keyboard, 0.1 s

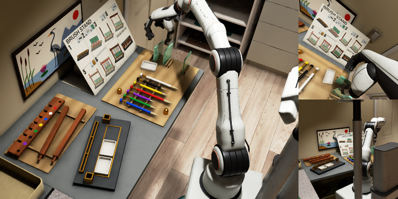R 118 1090 1439, 0 100 -2, -87 1 50, 64, tips 21 24 176, 34 109 178, 9 109 178, -14 57 94, -30 55 84. Base. Camera 2159, 5 73 69, 100 -7 0

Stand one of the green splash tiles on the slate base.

> d4 f7 w11
